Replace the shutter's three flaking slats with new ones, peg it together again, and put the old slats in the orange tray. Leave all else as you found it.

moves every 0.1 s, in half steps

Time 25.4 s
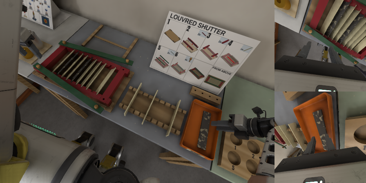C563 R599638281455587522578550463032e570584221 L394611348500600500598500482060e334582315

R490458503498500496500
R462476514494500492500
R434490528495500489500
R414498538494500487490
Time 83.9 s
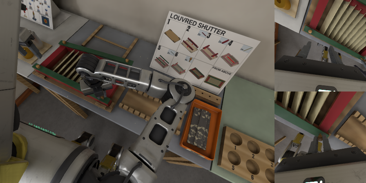C563 R469634311500600500594500534017e538586292 L394611347500600500598500482060e334582315

R500520500
R500524500
R500526500
R499530498
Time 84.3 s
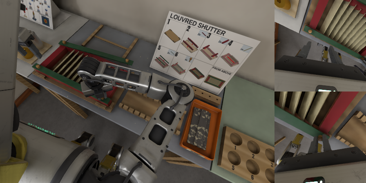C563 R469638311501600500594499534016e538587292 L394611347500600500598500482060e334582315

R499530498
R499522498
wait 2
R499508498
R499504498498500501514
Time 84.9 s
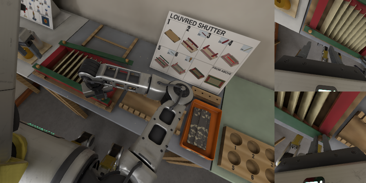C563 R469639311501600500594499534016e538588291 L394611347500600500598500482060e334582315

hold
R499502498
hold
R500496500
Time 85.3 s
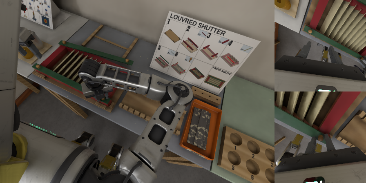C563 R469640311500600500594500534030e538589291 L394611347500600500598500482060e334582315

R501486502
R502474504
R506464513500494500500
R514464529500488500500
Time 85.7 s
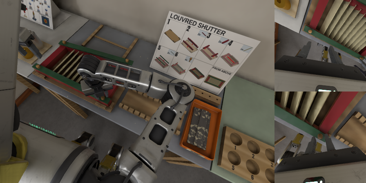C563 R470634312500600500594500535030e539586292 L394611348500600500598500482060e334582315

R525478557500478500500
R534494579500470500500
R542502591500466500500
R545504596500462500500
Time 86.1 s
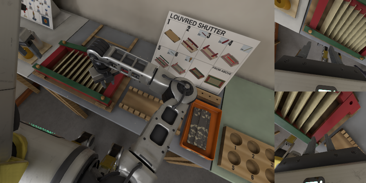C563 R477632328500600500584500554030e539584292 L394611348500600500598500482060e334582315

R544504599500460500500
R544504599500462500500
R544504599502462499500
R543504597502462499500
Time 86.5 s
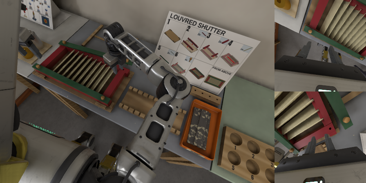C563 R487633350500600499565501576030e533582295 L394611348500600500598500482060e334582315

R540504592502464499500
R536504583502468499500
R524502559502476499500
R513502536502486499500
